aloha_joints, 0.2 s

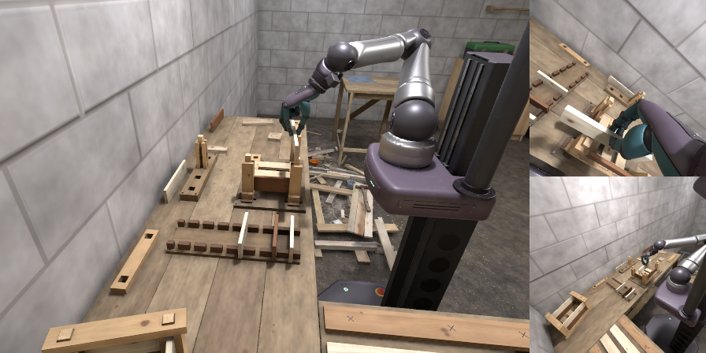R joints 101 65 118 137 101 -63 -132, 371 -61 239, -2 1 -100, 100 1 -2, 5, tips 15 36 124, 24 56 126, 7 57 125, -10 43 55, -22 42 51. Torso joints 718. Base. Camera 393 834 606, 6 -86 -51, -100 -9 3
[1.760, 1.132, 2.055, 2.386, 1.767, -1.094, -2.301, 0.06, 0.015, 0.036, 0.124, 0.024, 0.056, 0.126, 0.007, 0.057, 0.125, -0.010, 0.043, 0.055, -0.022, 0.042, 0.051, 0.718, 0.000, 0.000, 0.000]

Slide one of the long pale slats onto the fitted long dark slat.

[1.872, 1.369, 2.064, 2.313, 1.745, -1.244, -2.585, 0.00, 0.016, 0.050, 0.120, 0.022, 0.049, 0.124, 0.006, 0.053, 0.124, -0.011, 0.044, 0.055, -0.021, 0.042, 0.051, 0.718, 0.000, 0.000, 0.000]
